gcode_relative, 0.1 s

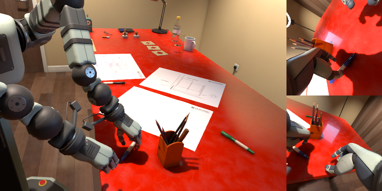R 589 1 84, -6 41 -91, 99 15 0, 17, tips 12 19 104, 13 59 105, 5 37 63, -9 34 56. L 577 137 33, -2 18 -98, -99 -14 0, 21, tips 12 -16 104, 12 -63 105, 5 -36 62, -8 -34 55. Camera 845 -316 525, -40 77 -50, 87 50 7

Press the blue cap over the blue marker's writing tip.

T2 G91 G1 X-1.1 Y4.8 Z0.4 A-2.9 B-0.4 C0.0 S20.9
